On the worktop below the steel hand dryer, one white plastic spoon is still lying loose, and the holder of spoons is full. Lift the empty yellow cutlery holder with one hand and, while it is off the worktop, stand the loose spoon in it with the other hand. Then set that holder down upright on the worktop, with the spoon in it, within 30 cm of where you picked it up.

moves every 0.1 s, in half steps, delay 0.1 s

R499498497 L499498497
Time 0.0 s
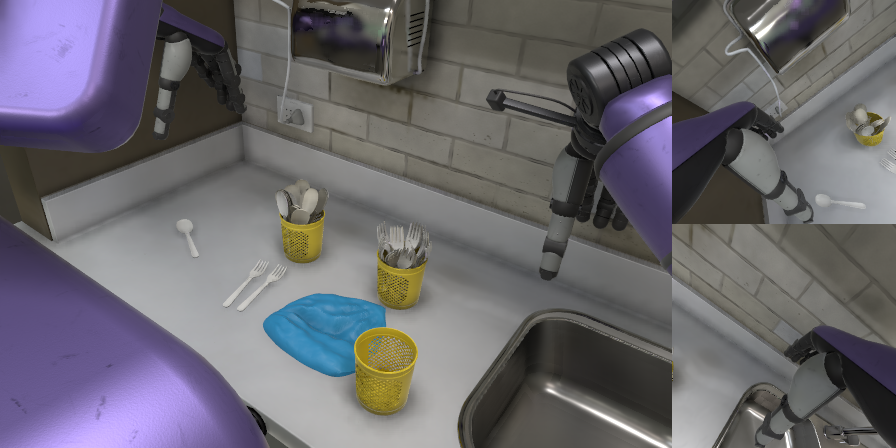C532 R596618436500600500561500579168t526482716i537682718m507683719r478684713l451681680e606598304 L431602521499600500439500421168t526519716i537317718m507317719r478316713l451319680e313597465

hold
Ri501500500m501500500r500482502l500496502
Ri503500500m502500500r501428488l503461511
Ri504500500m503500500r503398448l510407492
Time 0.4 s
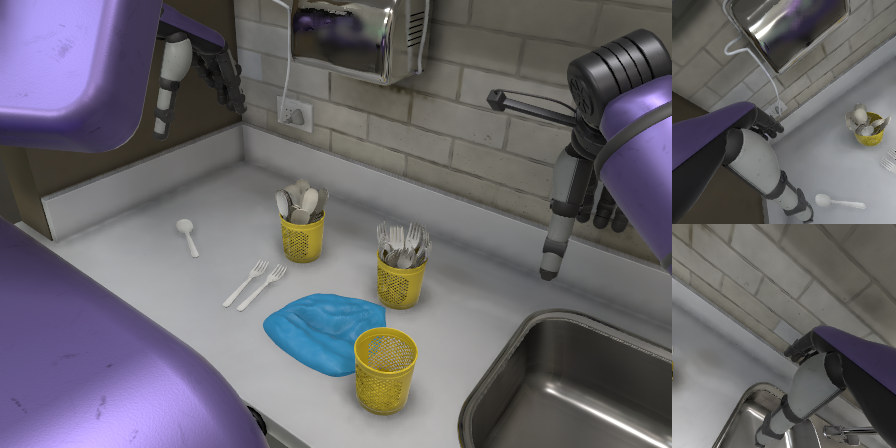C532 R596618436500600500561500579168t526482716i537682718m508683719r478670714l451676682e606598304 L431602521499600500439499421168t526519716i537317718m507317719r478316713l451319680e314597465

Rm503500500r504417408l513396443
Rr503464422l508437421
Rr501494461l502485441
Rl500501479
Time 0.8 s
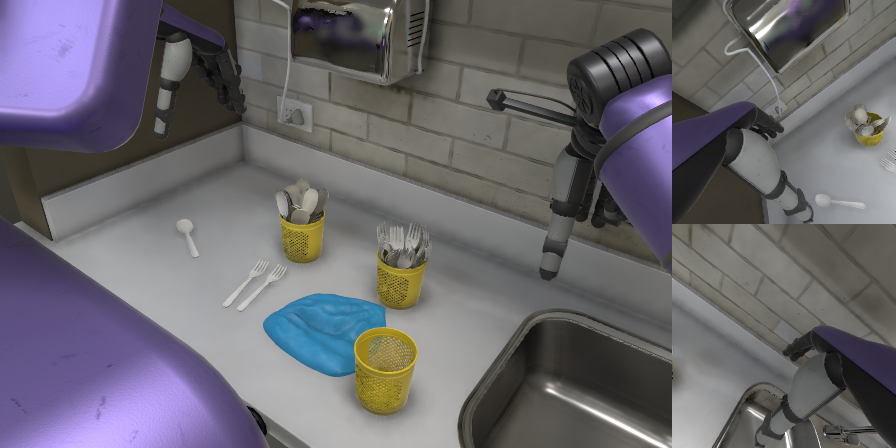C532 R596618436500600500561500579168t526481716i541682718m511683719r482570619l462566614e606598304 L431602521499600500439499421168t526519716i537317718m507317719r478316713l451319680e314597465

Rr501500497l502500496
Rl501500497 Li499500500m500503500
Rl501500497 Li497500500m500534497r500518502l500504502
Rl501501497 Li493500500m501575473r501572489l503539511
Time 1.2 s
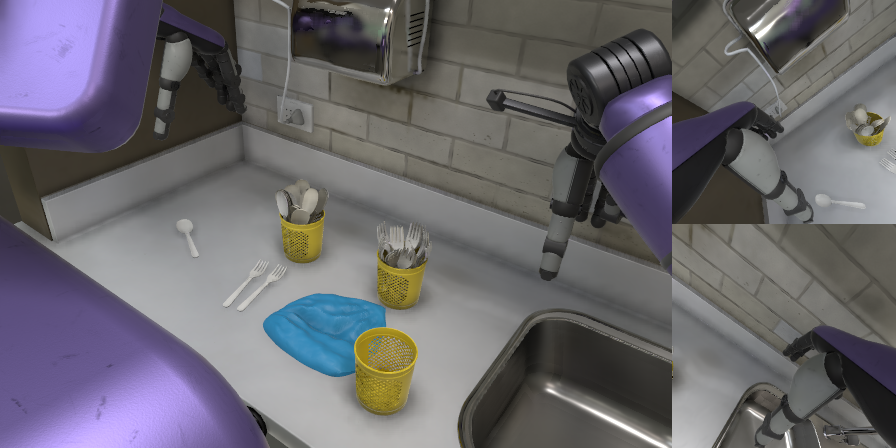C532 R596618436500600500561500579168t526481716i541682718m511683719r483570616l463567608e606598304 L431602521499600500439499421168t526519716i536317718m507320719r478317713l451319680e314597465

Rl501501498 Li492500499m503592433r503602448l510593492
Rl500501498 Li493500499m503564427r504584408l513604443
Rl500501498 Lm503526451r503536421l508563421
Lm501506482r501506461l502515441
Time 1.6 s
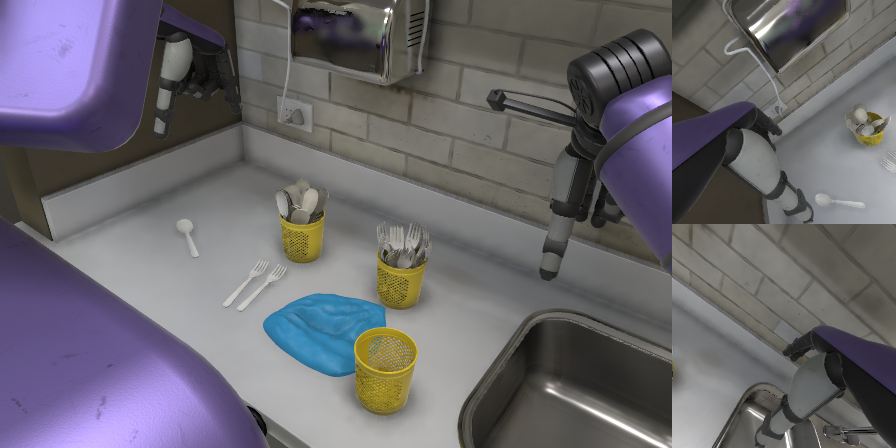C532 R596618436500600500561500579168t526481716i541682718m511683719r483570616l463568605e606598304 L431602520499600500439499421120t526519716i527322719m510421646r482430638l463431647e314597465

Lm501502489l500499479
Lm500500492r501499497l502500496
Ll501500497
Ll501500497
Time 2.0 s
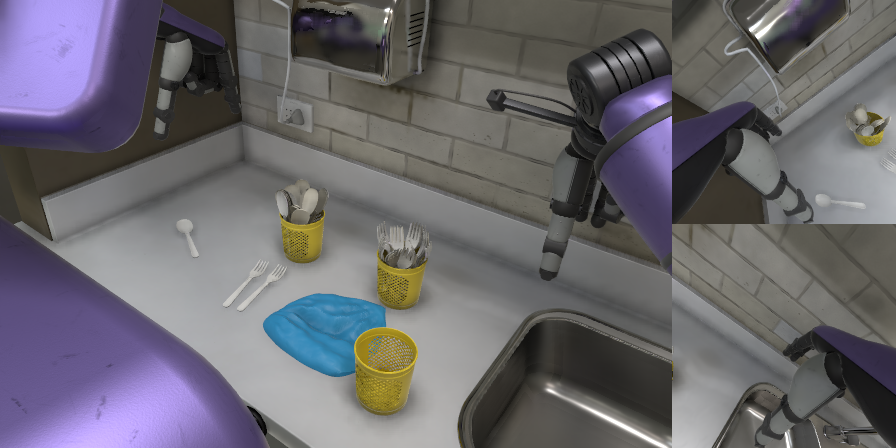C532 R596618437500600500561500579168t526481716i541682718m511683719r483570616l463568604e606598304 L431602521499600500439499421119t526519716i526323719m511424631r483430617l463434609e314597465

Ll501499497
Ll501499498
R494498494501500503500t500507502i501489501m500493500 L497502495t500493502i500508501l500498498
R482500484504498506500t500512502i501485501m500488500 L495510490500502500500t500489502i500512501l500499498
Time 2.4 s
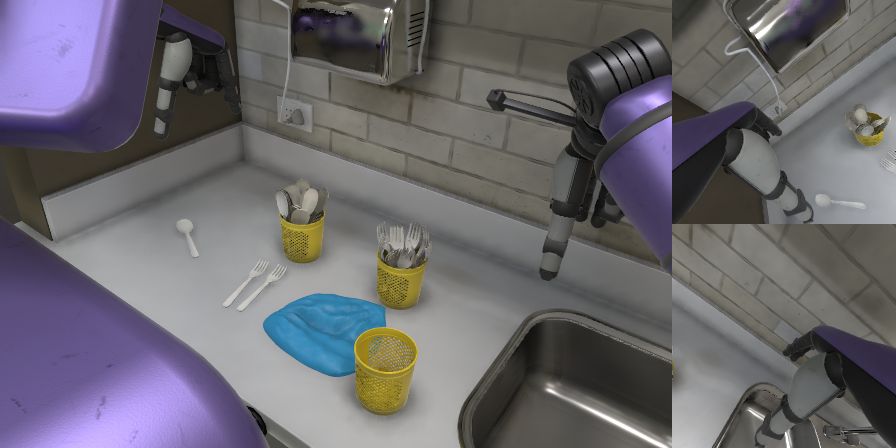C532 R596618436500600500561500579168t526481716i541682719m511683719r483570616l463568604e606598304 L431602521499600500439500421119t526519716i526323719m511423630r483429616l463432606e314597465

R469504473507498511500i500487500m500488500 L493518483502504501500t500487501
R459508465509496516500t500511500i500489500m500488500 L493526477503504499500t500489500i500502498
R452510461511496518500t500509499i500488500m500488500 L492532474503506499500t500491499i500506498
R450510460510496520500t500509499i500495500m500488500 L491536476500506500500t500489499i500509499
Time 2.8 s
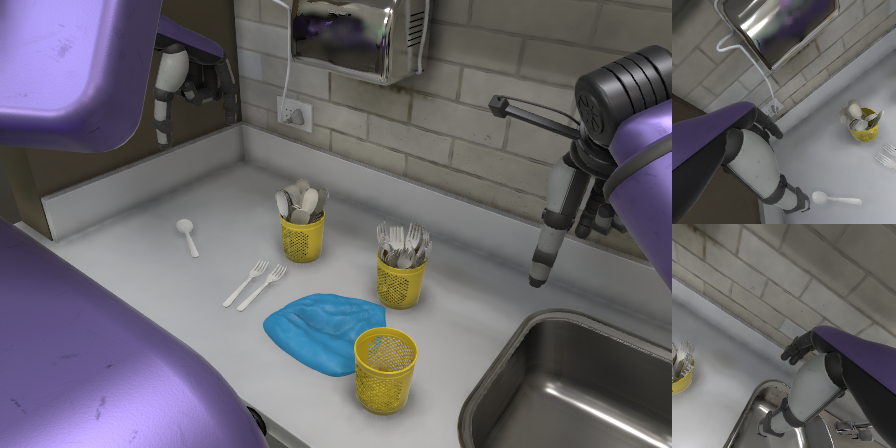C532 R588619431491599507559500580141t527497718i542662719m511666719r483570616l463568604e608604298 L430607517499600502437501423096t527502718i526335720m511423630r483429616l463432604e310599463

R450510460509494522500t500510500i500495500m500495500 L491536478500506500500t500489500i500511500
R452510461509494522500t500505500i500498500m500495500 L490536480500506500500t500487500i500513500
R450510460509496524500t500502500i500499500m500499500e496544461 L490536480500506500500t500487500i500513500
R450512460507496523500t500507500i500497500m500495500r500501497l500500498 L491536482501506498500t500489500i500512500
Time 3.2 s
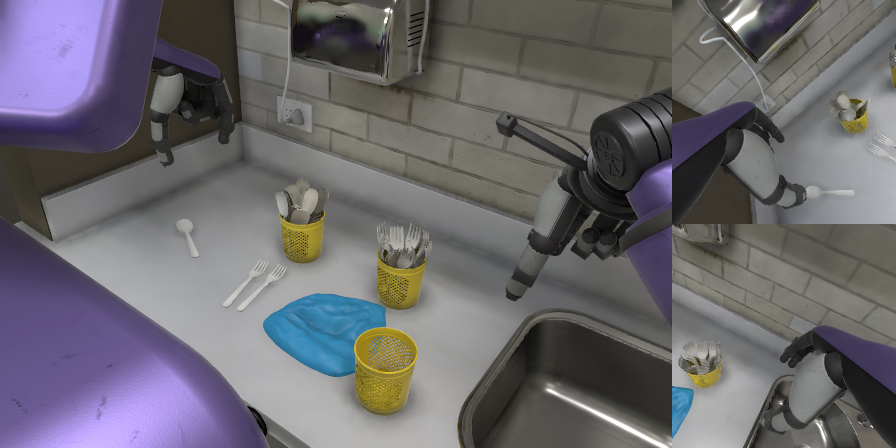C532 R576621423477596516557500582123t527507718i542656719m511657719r483570616l463568604e609615286 L429616513499600503433502426073t527487718i526352719m511423630r483429616l463432604e302601459

R450512460508494522500t500502500i500499500m500499500r500501500l501500500 L491536484501506498500t500490500i500512500
R450512460509494522500t500507500i500496500m500496500r500501497l500501498 L489538484500506500500t500490500i500512499
R450512460509494522500t500498500i500501500m500501500r499500502l500500501 L488538485500506500500t500490500i500512492
R450512460509494522500 L488538485503508499500t500491499i501511486
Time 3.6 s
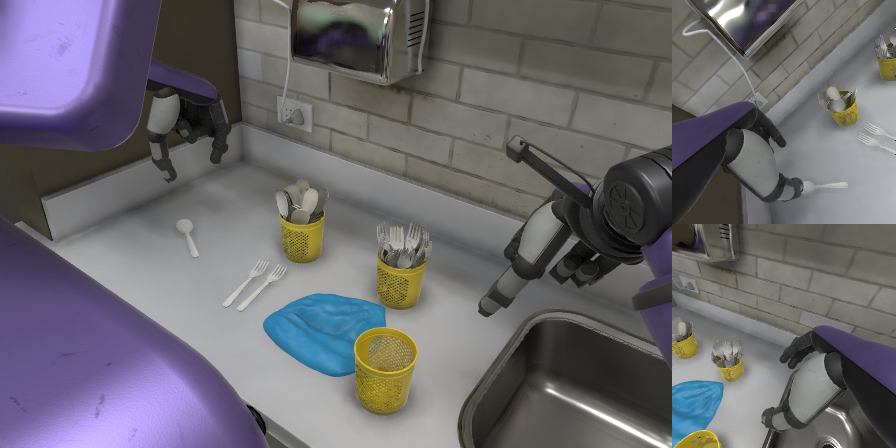C532 R564623415462589524554501584115t527512718i542653719m511654719r483571614l463569603e608625274 L427624509499600504429502430051t527474718i526368718m511424630r483429616l463432604e295601454

R449512462509494522500r500500502 L489538488503508499500t499491492i502512481
R448514461509494522500 L489538488501506498500t500491487i502510487
R450514460509494522500 L489538490501506498500t501494488i502510494
R448514459509494522500 L489540490503508499500t500498495i501508499
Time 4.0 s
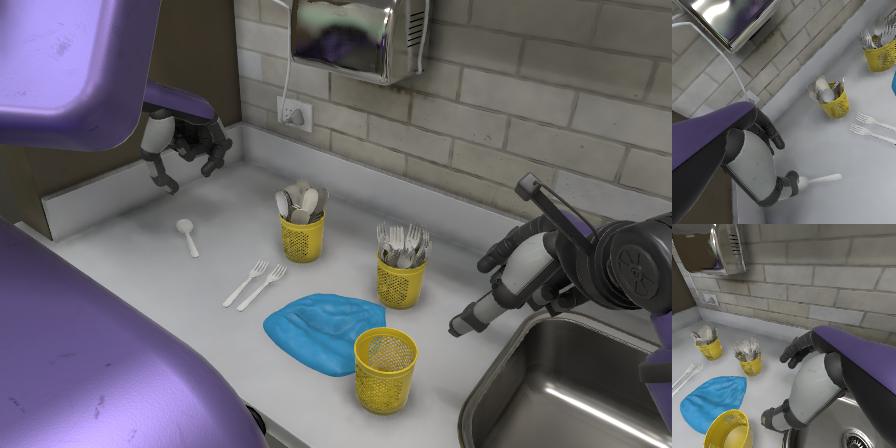C532 R553626407449580530551501586119t527509718i542655719m511655719r483570616l462568604e605636261 L425633507500600506425504434031t527461707i529383698m511424630r483429616l463432604e287600450

R449514462510494520500 L489540490503508499500t501495495
R449514462510494520500 L488540492503506499500t502488492
R449514462509494522500 L487538494503506499500t502488492
R448516461509494522500 L486538491503508499500t501491496
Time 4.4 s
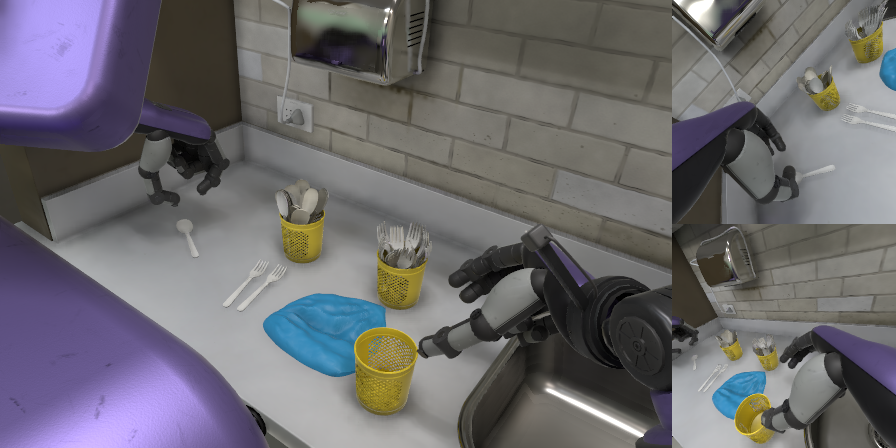C532 R541628399436569534547500588120t527509718i542655719m511655719r483571616l462568604e599646247 L424643505500600508421505439018t529452698i530389698m511424630r483429616l463432604e281598445

R453514465508494520500 L487536494503506499500t499505502i500503499
R465512472508496515500 L489528494503504499500t500498500i501508497m500500496r500500496l500499497
R477506482505498510500 L493516496i500501500m500500501r499500500l501500500
R488502492500498506500 L494504498m500500501l500500501
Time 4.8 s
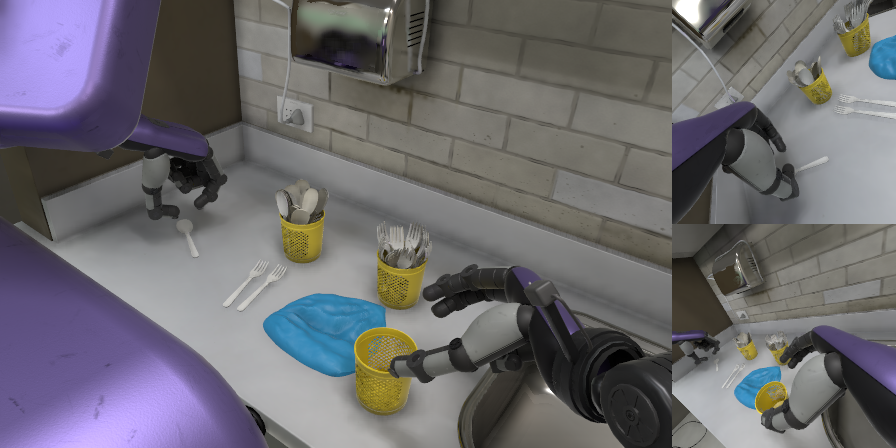C532 R532630393428558537545499589120t527509718i542655719m511655719r483571616l462568604e592654234 L422650504500600509418506443013t529449697i531394697m511424627r483429613l463431603e276595442

L496500499500500500500r500500502
hold
hold
L494496498
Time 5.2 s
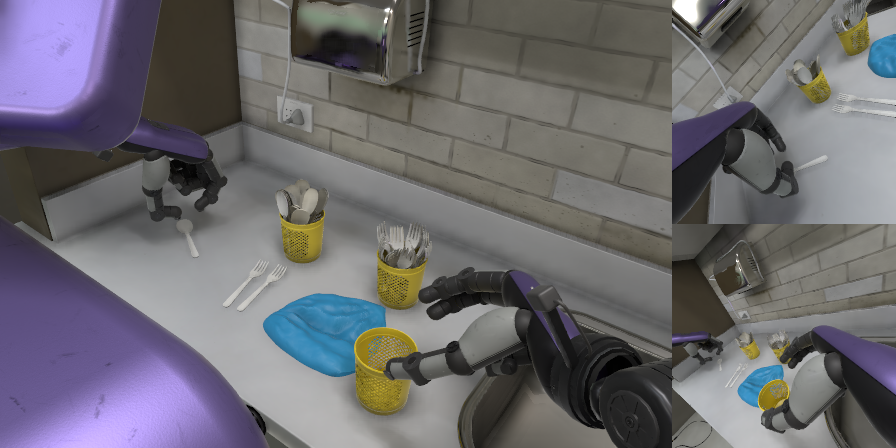C532 R531630392426557536544500590120t527509718i542655719m511655719r483571616l462568604e591655233 L422651504500600509418506443011t529445696i530391698m511424629r483429615l462431604e276595442

hold
R499498497
hold
hold
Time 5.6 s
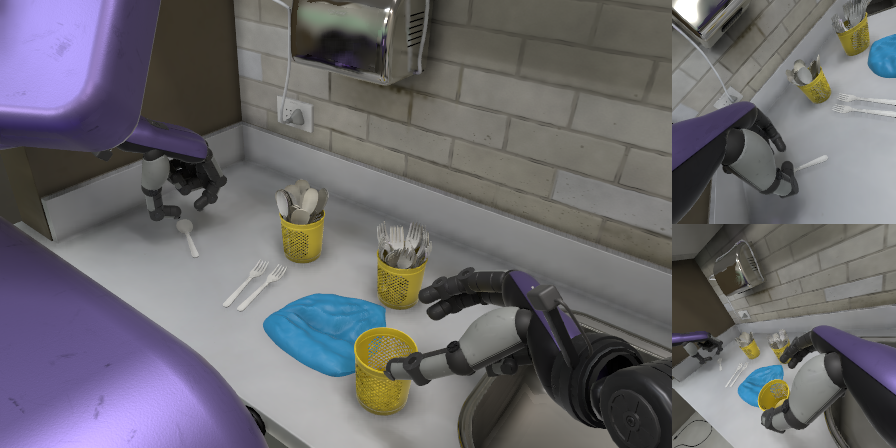C532 R531630392426557536544500590120t527509718i542655719m511655719r483571616l462568604e591655233 L422650504501600509418506443011t529445696i530391698m511424629r483429615l462431604e276594442

hold
R492514499t500505500i500495500m500495500 L493516502
R484530503 L491536503
R476548509t500505500i500495500m500495500 L488554504
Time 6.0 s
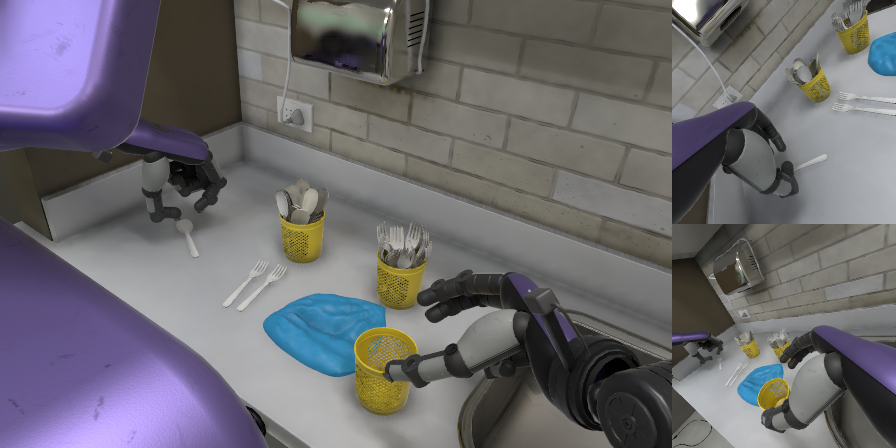C532 R530632392427557536544500590114t527512718i541652719m511653719r483571616l462568604e591655232 L422653505500600509418506443011t529445696i530391698m511424629r483429615l462431604e276595442

R471556511t500501500i500499500m500499500 L487560506
R472556509t500504500i500498500m500498500r500500498l501500498 L489550503
R476550509t499500500i500499500m500499500r499500500l501500500 L494536500t500495500i500504500
R478544508t500504500i500497500m500497500r500500498l501500499 L496522499i500505500
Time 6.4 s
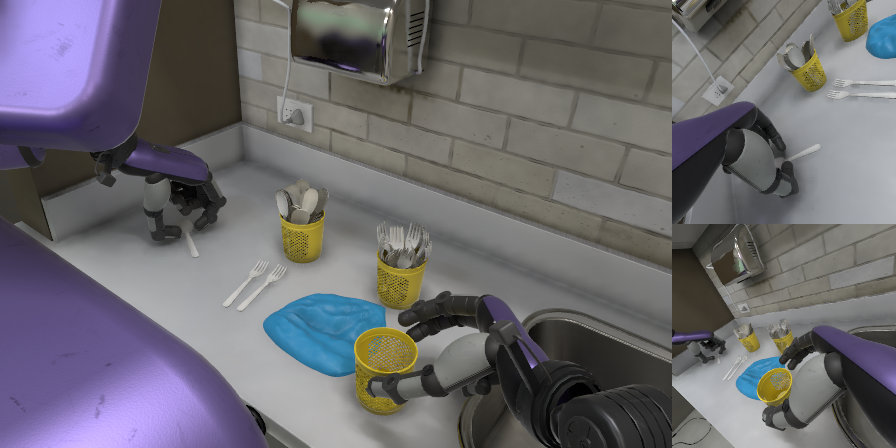C532 R524644395426557536544500590107t527516718i541649719m511650719r483570615l463568603e585661231 L420665506500600509418505444011t529445696i530391698m511424629r483429615l462431604e274596440

R481538506t500501500i500499500m500499500r500500501l500500501 L497516497t500495500i500505500
R484528503t500505500i500498500m500498500r500500498l500500499 Li500505500
R489520503i500495500m500495500r500500501l500500501
R496510501t500504500 Lt500498500i500505500
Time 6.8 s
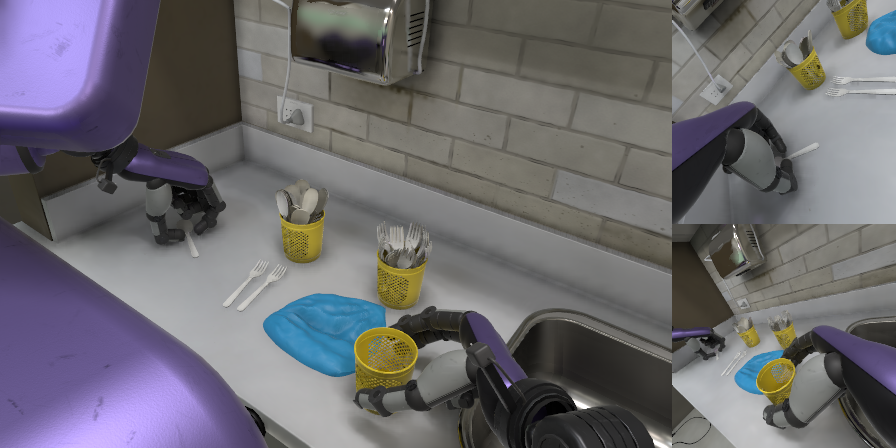C532 R520652397426557536544500590100t527520718i541646719m511646719r483570614l462568603e579666230 L420667506501600509418506443003t529440696i530396698m511424629r483429615l462431604e274597440

R498502499t500504500i500495500m500495500 L492508497t500497500i500505500
Rt500504500i500495500m500495500
Rt500504500i500495500m500495500 Lt500497500i500505500
Rt500504500i500495500m500495500 Lt500497500i500505500
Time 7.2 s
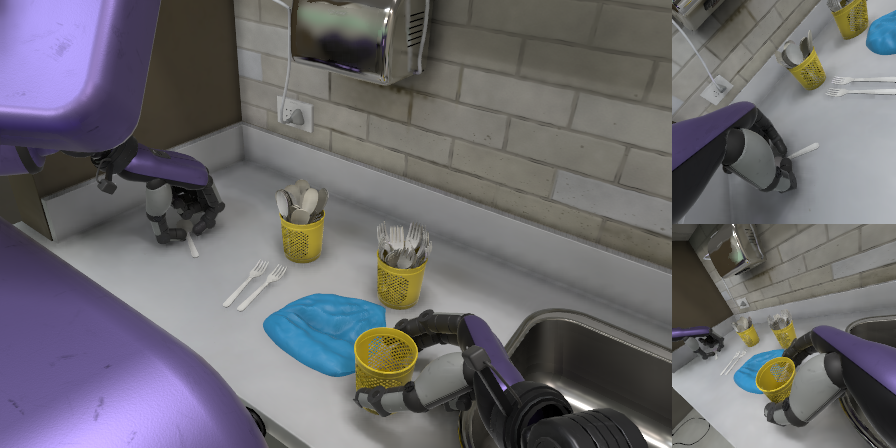C532 R520653397426557536544500590090t527524718i541640719m511640719r483570615l462568604e579666230 L420667506501600510418507443000t529437696i531398698m511424629r483429615l462431604e274597439

Rt500504500i500495500m500495500 Lt500497500
Rt499504500i500495500m500495500 Lt500497500i500505500
Rt499499500i500495500m501499500 Lt500496500
Rt500501500i500499500m500499500 Lt500496500i500505500
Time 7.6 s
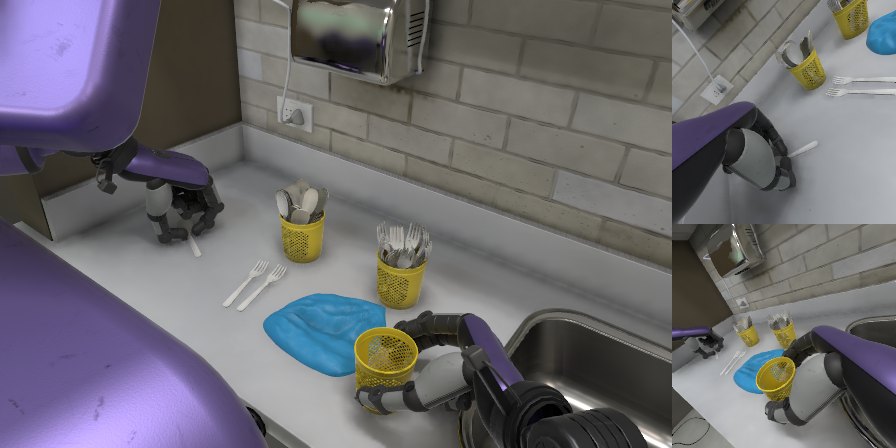C532 R520653397426557536544500590082t526526718i541634720m511635720r483570615l462568604e579666230 L420667506501600510418507443000t529433696i531401698m511424629r483429615l462431604e274597439

Rt500505499m500498499r500500498l501500498 Lt500496500
Rt501510499i500498500m500496499r500500495l501501495 Lt500496500i500505500
Ri500497499r500500495
Rt501509499i499495499m500494499r500500495l501501496 Lt500499499i500501499
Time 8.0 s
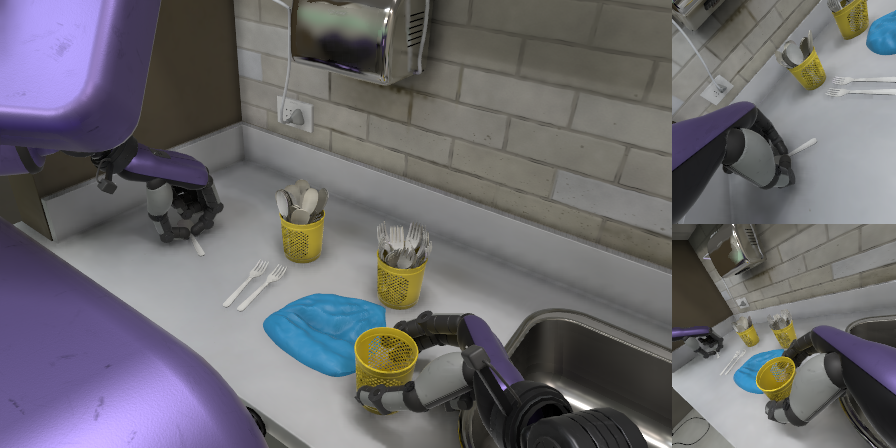C532 R520653397426557536544500590080t527528717i542634720m511635719r483570611l463569600e579666230 L421666506501600510418507443000t529429696i531403698m511424629r483429615l462431604e274597439

R498492499i499495499r500501495l501501496 L493504496t501498498i501503498m500499497r500500497l501500497
R498482499r500501495l501501496 L492496497m500500495r500500495l501499495
R499466497r499501495l501501496 L494486498m500501494r500500495
R499452497r499501495l500501496 L496476499m500500494r500500495l501499496
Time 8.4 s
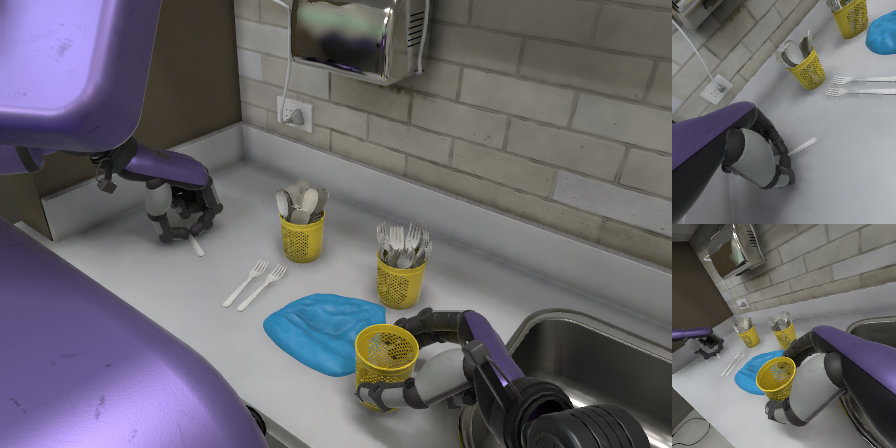C532 R520649397426557537545500589080t527528717i541633719m511634719r483571605l463571595e580665232 L420666506501600509418506443000t530429695i532404697m511424624r483429611l463431600e274596439

R499442497 L496468499t500498499m500500495r500499495l500499496
R498440499r500501496l500501496 L496462499m500499496l500499496
R498450499 L494462498m500499497r499498497
R498466499r500502497l500501497 L494466498
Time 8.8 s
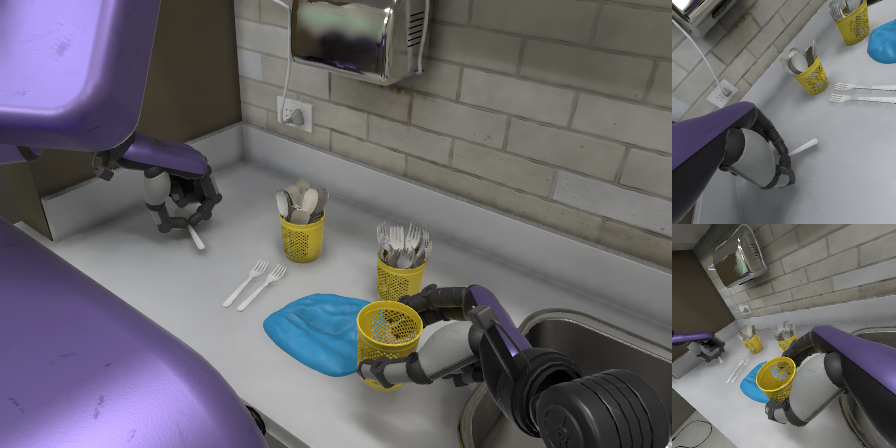C532 R520638397427557537545500589080t527528717i541633719m511634719r483572600l462572591e583663237 L420659506501600510418506443000t530429695i532404697m511424619r483429606l462429596e274594440

R497482497 L496480501
Rr499503499l500501499
hold
R498500499
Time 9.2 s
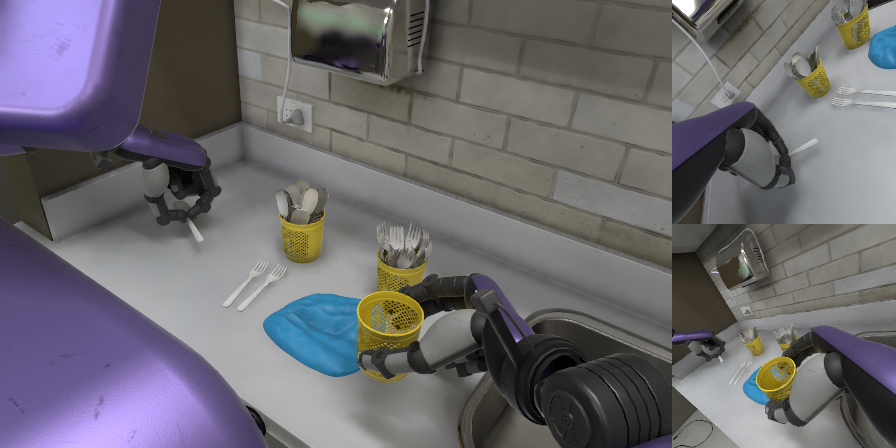C532 R520635397427557536545500589080t527528717i541633719m511634719r483574598l461573589e585661239 L420656506500600509418506443000t530429695i532404697m511423618r482428605l462429595e274594441

hold
hold
L492498497
L491498497
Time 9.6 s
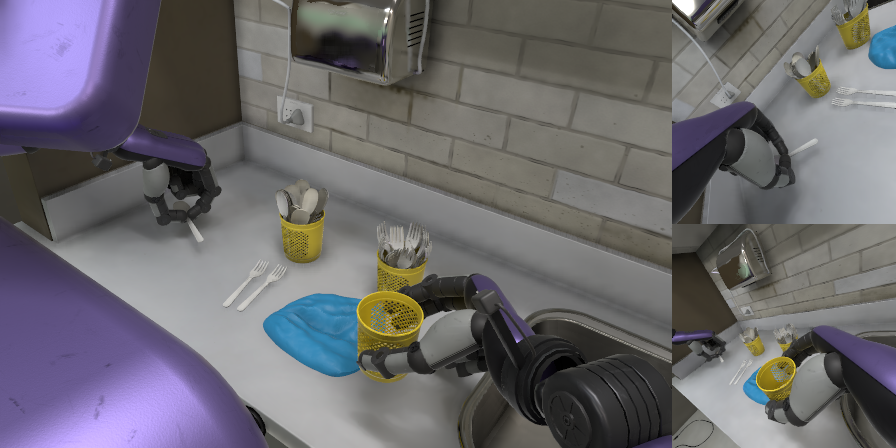C532 R520635397426557536544500590080t527528717i541633719m511634719r482575598l461573589e585661239 L420656506500600509418506443000t530429695i532404697m511423618r482428605l462429595e274594441

hold
L494498498
hold
hold
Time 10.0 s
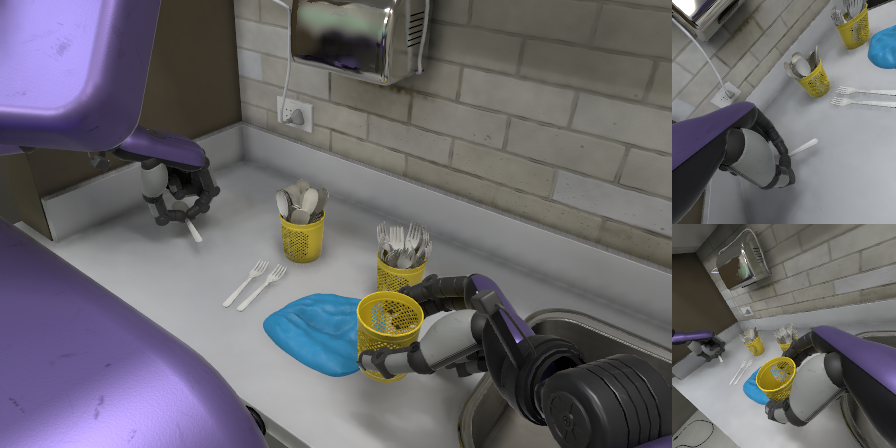C532 R520635397426557536544500590080t527528717i541633719m511634719r482575598l461573589e585661239 L420656506501600509418506443000t530429695i532404697m511423618r482428605l462429595e274592440

L507486485505506497500
L521472469510514495500
L534458454517522493500
L543450447522526492500
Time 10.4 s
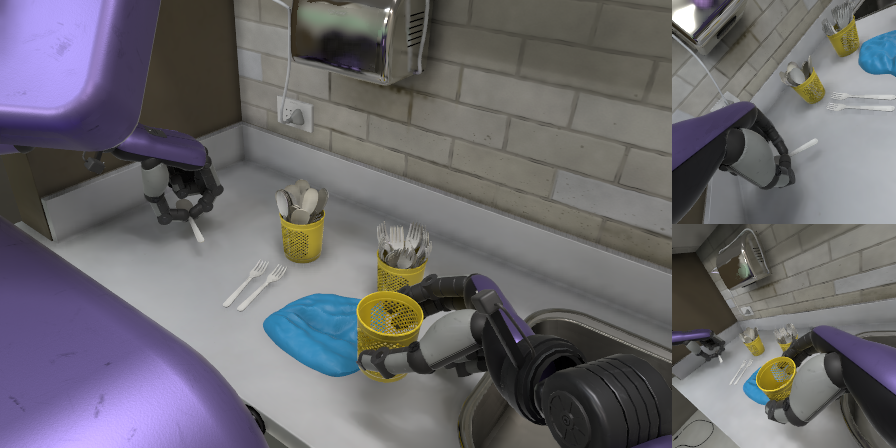C532 R520635397426557536544500590080t527528717i541633719m511634719r482575598l461573589e585661239 L424652502504599514414510450000t530429695i532404697m511423618r482428605l462429595e273591440

L546450446522528492500
L546452444520530492500
L546452444518530489500
L547452442518530489500
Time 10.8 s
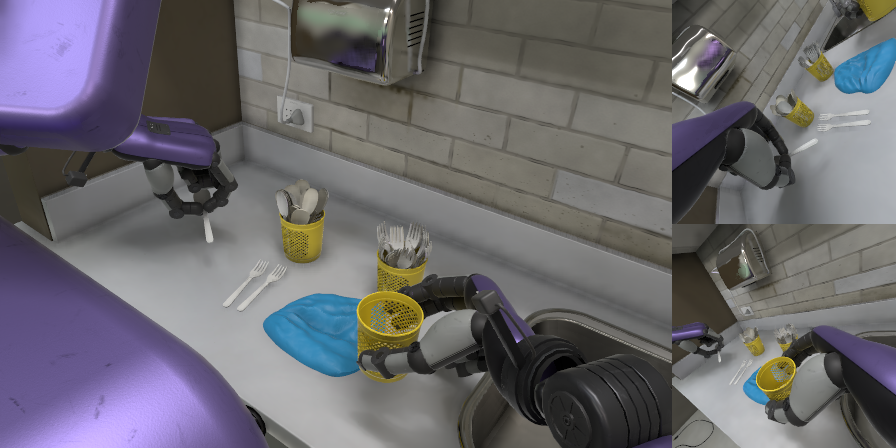C532 R520635397426557536544500590080t527528717i541633719m511634719r482575598l461573589e585661239 L435641491513595530406521473000t530429695i532404697m511423618r482428605l462429595e273590440

L549454441518530489500
L551456441518530489500
L551458441518530489500
L552458439518530489500
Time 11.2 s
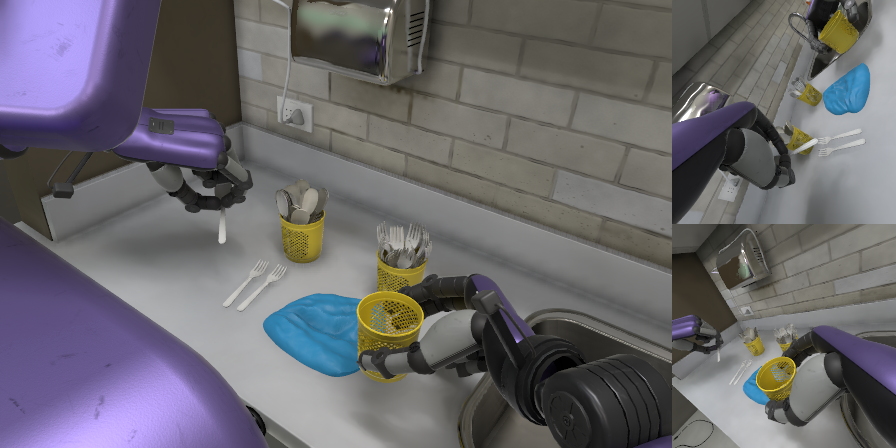C532 R520635397426557536544500590080t527528717i541633719m511634719r482575598l461573589e585661239 L449629477528587541405530502000t530429695i532404697m511423618r482428605l462429595e276595442

L554460440518530489500
L556462439518530489500
R499496502 L559464437518530489500
R499494504 L559464436519532487500
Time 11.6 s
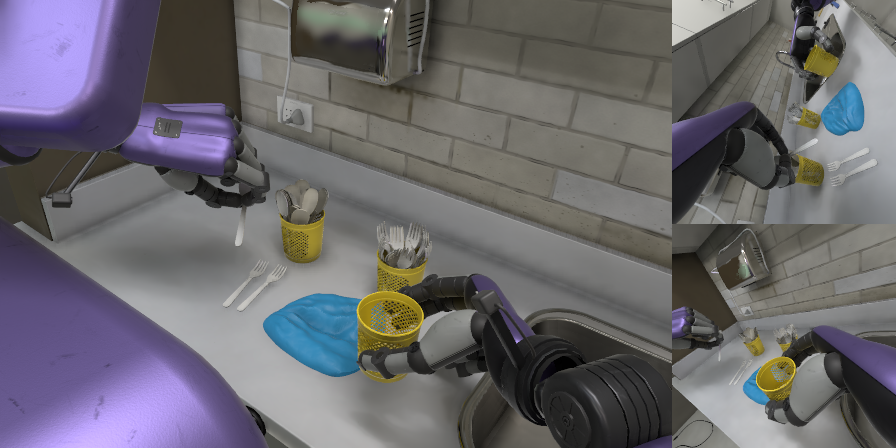C532 R520635397427557536545500590080t527528717i541633719m511634719r482575598l461573589e585661239 L461621466540579546409532525000t530429695i532404697m511423618r482428605l462429595e282602445

R498492506 L560466434519532487500
R497490509500502500500t499509500r500501499 L560468434518532489500
R496488511 L562470434518532489500
R497488509503502499500 L564470435518532489500
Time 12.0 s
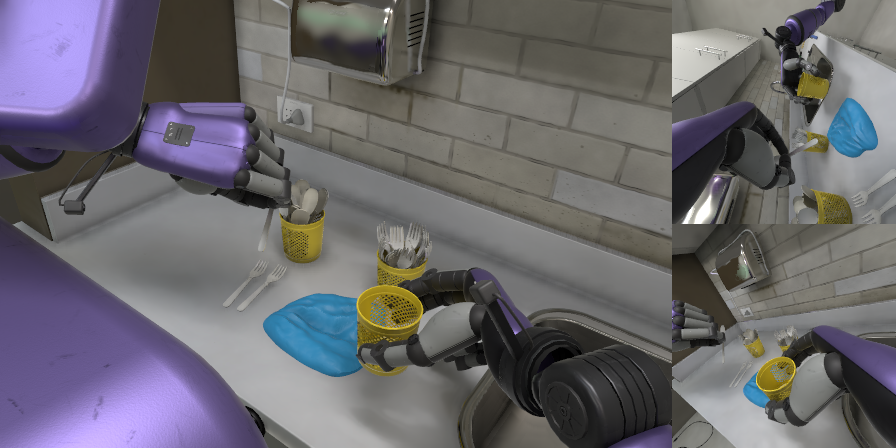C532 R520634399427557537545501589080t526528718i541633719m511634719r482575598l461573589e585661242 L476614452556568548419531550000t530429695i532404697m511423618r482428605l462429595e295611451

R497488509503502499500 L565468433518532489500
R497490509500502500500 L565468433518532489500
R499490510500502500500 L564468435518532489500
R499488510t501510499i500496500 L563470437516532489500
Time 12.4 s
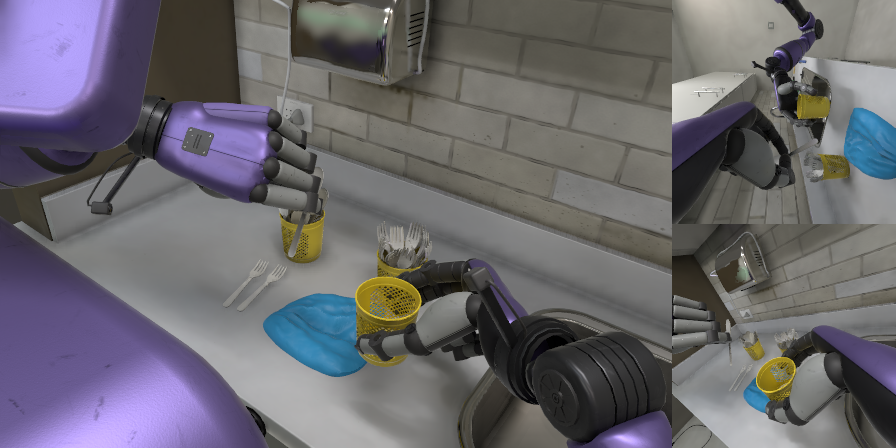C532 R520631402427557538546500589080t526528718i541633719m511634719r483575598l461573588e585661247 L493606437571556543437523574000t530429695i532404697m511423618r482428605l462429595e316618459

R497488509502502501500 L562468434516534489500
R497490509500504500500 L564468435518534489500
R497490509 L563470437518532489500
R497488509 L565470437518532491500
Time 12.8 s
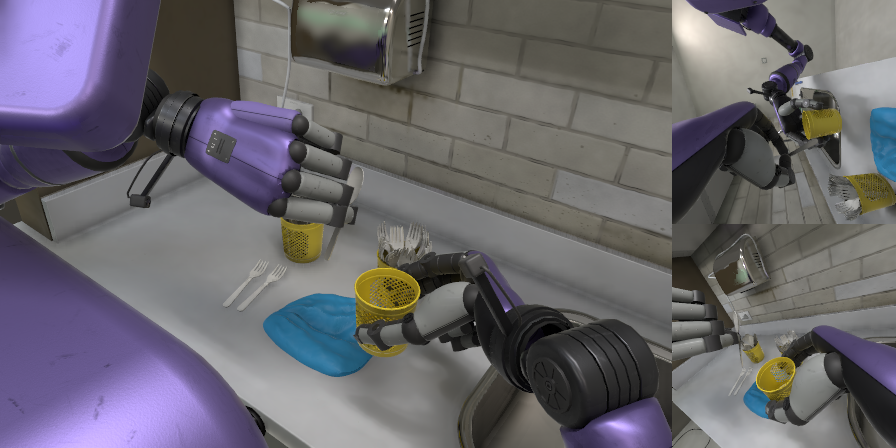C532 R520630405428557539548500588080t526528718i541633719m511634719r483575598l461573588e585661250 L506599424582546534455515588000t530429695i532404697m511423618r482428605l462429595e329619463

R497488509502502501500 L565468437518532491500
R497488509 L563468439518530491500
R496492505 L551474449515524492500
R497494503 L535480463510518495500
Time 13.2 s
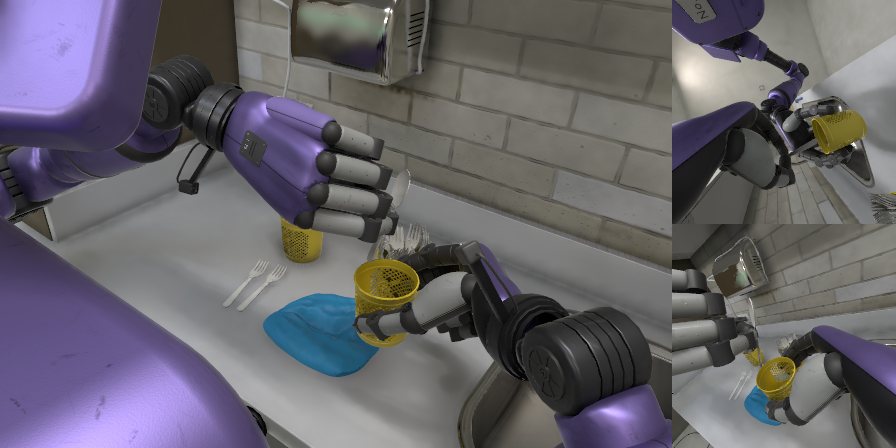C532 R519627407428557540549500587080t526528718i541633719m511634719r483575598l461573588e585661254 L521592411590537522476502597000t530429695i532404697m511423618r482428605l462429595e350618467

R497496501 L518490479503512497500
R498496499500502500500
hold
hold
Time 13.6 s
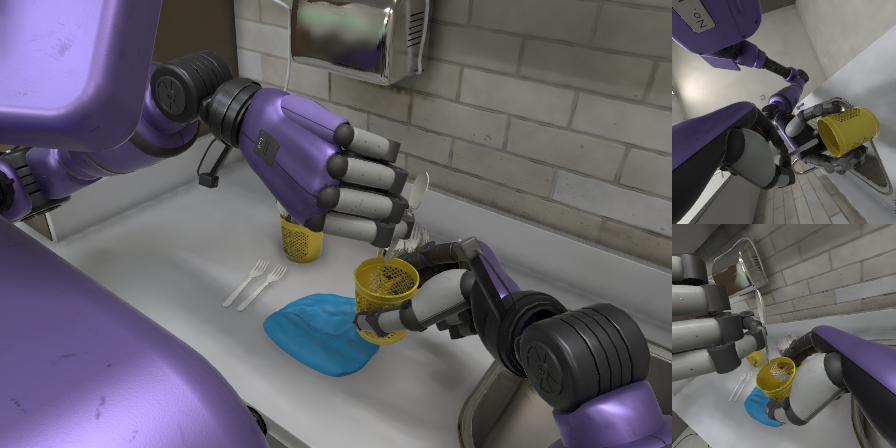C532 R519627408429557541550500587080t526528718i541633719m511634719r483575598l461573588e585661255 L524590407592535517482500598000t530429695i532404697m511423618r482428605l462429595e358617468

Rt502509499
L499498497
L499496497
L501496496
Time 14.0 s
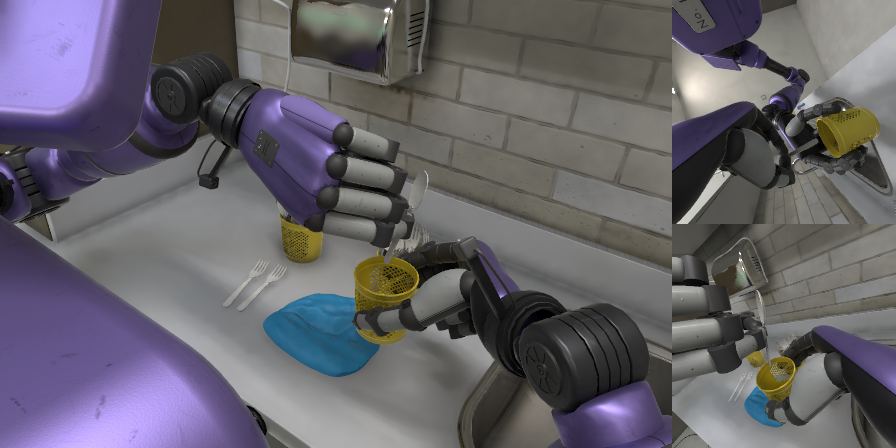C532 R519627408429557541550500587080t527528718i541633719m511634719r483575598l461573588e585661255 L524591407592534516482500598000t530429695i532404697m511423618r482428605l462429595e358617468

L501498496
hold
hold
L494516498
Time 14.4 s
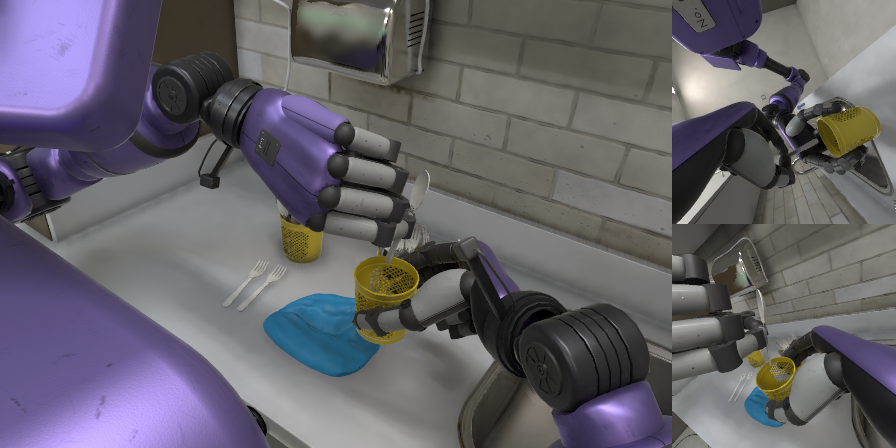C532 R519627408429557541550500587080t527528718i541633719m511634719r483575598l461573588e585661255 L525590407592535516482500598000t530429695i532404697m511423618r482428605l462429595e358617468

L490538499
L485558501
L480568504
L482566503
